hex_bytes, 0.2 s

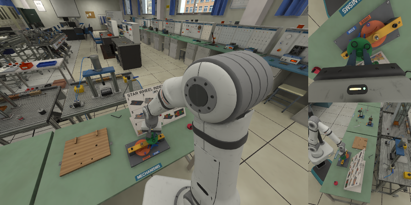R -15 589 361, 0 100 0, -100 0 5, 20. Base. Camera 715, 0 65 76, 100 0 0

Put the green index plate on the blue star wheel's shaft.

7F3806803800800800FFF800800800
